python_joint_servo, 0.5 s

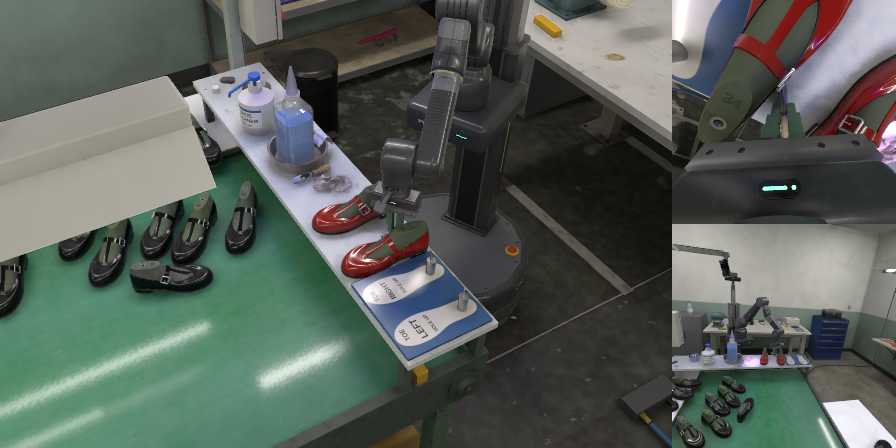R joints -18 55 72 0 55 6, 625 110 31, -4 -1 -100, 19 -98 0, 9. Torso joints 497. Base. Camera 1737 716 1243, -59 -42 -69, -57 82 -1
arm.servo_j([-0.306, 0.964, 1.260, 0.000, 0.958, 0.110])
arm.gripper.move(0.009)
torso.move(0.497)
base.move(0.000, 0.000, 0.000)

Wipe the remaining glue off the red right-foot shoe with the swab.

arm.servo_j([-0.286, 0.776, 1.394, 0.009, 0.974, 0.063])
arm.gripper.move(0.000)
